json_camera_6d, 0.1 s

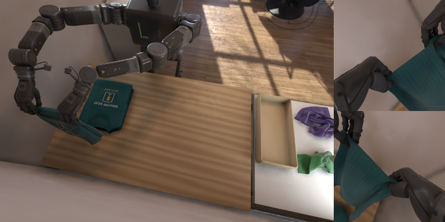R -592 -20 800, -1 60 80, -10 80 -60, 2, tips 21 62 116, 23 81 129, 4 77 126, -12 76 122, -27 78 109. L -422 37 746, -23 72 65, 47 -50 72, 4, tips 14 -32 125, 21 -51 126, 3 -50 126, -13 -48 122, -28 -48 109. Base. Camera 1070, -1 -40 -92
{"right": {"position": [-0.592, -0.020, 0.800], "rotation": [0.995, 0.089, -0.053, -0.103, 0.797, -0.595], "gripper": 0.002, "thumb": [0.021, 0.062, 0.116], "index": [0.023, 0.081, 0.129], "middle": [0.004, 0.077, 0.126], "ring": [-0.012, 0.076, 0.122], "little": [-0.027, 0.078, 0.109]}, "left": {"position": [-0.422, 0.037, 0.746], "rotation": [-0.851, -0.476, 0.223, 0.472, -0.505, 0.723], "gripper": 0.004, "thumb": [0.014, -0.032, 0.125], "index": [0.021, -0.051, 0.126], "middle": [0.003, -0.050, 0.126], "ring": [-0.013, -0.048, 0.122], "little": [-0.028, -0.048, 0.109]}, "base": [0.000, 0.000, 0.000]}

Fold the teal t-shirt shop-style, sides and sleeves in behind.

{"right": {"position": [-0.585, -0.018, 0.809], "rotation": [0.995, 0.090, -0.050, -0.102, 0.804, -0.586], "gripper": 0.000, "thumb": [0.020, 0.075, 0.106], "index": [0.022, 0.065, 0.128], "middle": [0.004, 0.073, 0.126], "ring": [-0.013, 0.075, 0.122], "little": [-0.027, 0.078, 0.109]}, "left": {"position": [-0.416, 0.038, 0.749], "rotation": [-0.855, -0.469, 0.220, 0.468, -0.516, 0.718], "gripper": 0.000, "thumb": [0.020, -0.072, 0.106], "index": [0.018, -0.028, 0.115], "middle": [0.005, -0.037, 0.119], "ring": [-0.012, -0.047, 0.121], "little": [-0.028, -0.048, 0.109]}, "base": [0.000, 0.000, 0.000]}
